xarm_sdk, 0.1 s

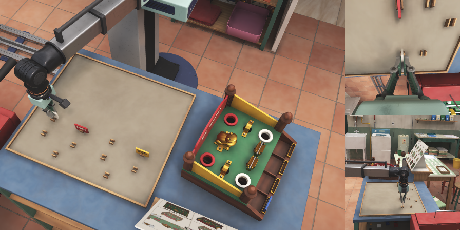R -130 -760 67, 0 0 -100, -2 -100 0, 4. Base. Camera 468 -1203 1147, -16 48 -86, 93 37 4
arm.set_servo_cartesian([-129.7, -759.8, 67.4, 179.9, -0.3, -1.3])
arm.set_gripper_position(33)
base.move(0.0, 0.0, 0.0)

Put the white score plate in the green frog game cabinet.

arm.set_servo_cartesian([-84.5, -757.3, 120.4, 179.9, -0.3, -6.3])
arm.set_gripper_position(0)
base.move(-0.1, 0.0, 0.0)
